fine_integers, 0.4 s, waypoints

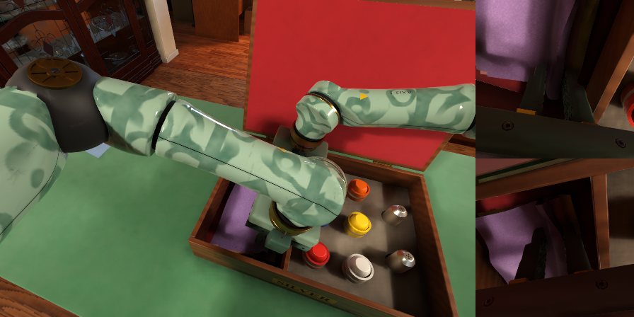R 523 -158 41, 8 16 -98, -41 -89 -18, 20. L 357 -83 43, 9 17 -98, -42 -89 -19, 20. Base. Head -6 49. Camera 188 -8 488, 66 -6 -75, -10 -100 0
52291,-15785,4118,-28929,6362,-698,1997,35660,-8268,4309,-28828,6450,-777,1965,0,0,0,-982,8500

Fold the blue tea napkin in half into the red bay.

52036,-16287,7854,-30696,6735,-189,1997,35277,-8841,8041,-30568,6808,-283,1965,0,-7,1,-980,8495
